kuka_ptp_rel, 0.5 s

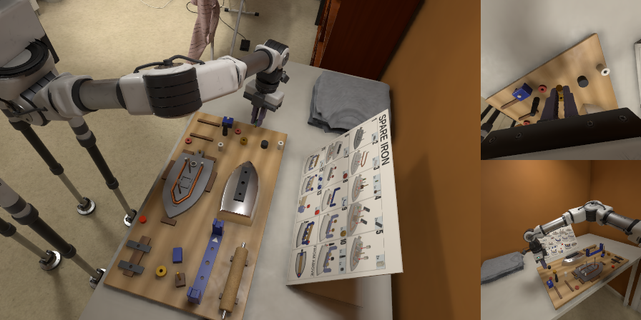R joints 5 110 -110 84 -67 85 -1, 710 284 85, -6 -19 -98, 95 -30 0, 11. Torso joints 599. Base. Camera 786 -374 752, -10 59 -80, 96 27 7

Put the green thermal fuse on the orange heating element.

PTP_REL {A1 18.93, A2 -3.17, A3 8.39, A4 18.97, A5 -9.82, A6 -26.04, A7 3.86}
GRIP(0.0)
